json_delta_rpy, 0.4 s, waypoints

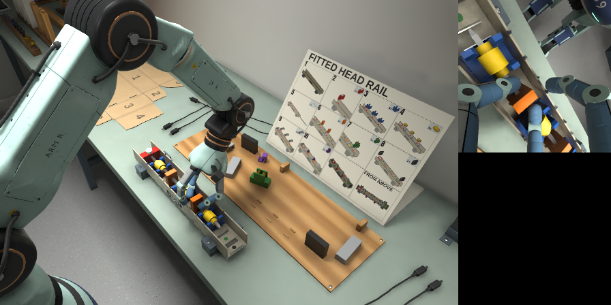R 356 -42 63, -53 10 -84, -23 94 26, 36, tips 0 -27 146, 21 12 145, -23 14 146. Base. Camera -44 -484 752, 57 46 -67, 61 -79 -2

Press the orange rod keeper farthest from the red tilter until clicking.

{"arm": {"position": {"x": 0.1, "y": 0.0, "z": 7.2}, "rotation": {"roll": 0.0, "pitch": 0.0, "yaw": -0.3}, "grip": 0.28, "thumb": {"thumb_x": 0.0, "thumb_y": -1.1, "thumb_z": 0.1}, "index": {"index_x": 3.3, "index_y": 2.0, "index_z": 1.3}, "middle": {"middle_x": -1.4, "middle_y": -0.1, "middle_z": 0.0}}, "base": {"forward": 0.1, "left": 0.0, "turn_left": 0.0}}
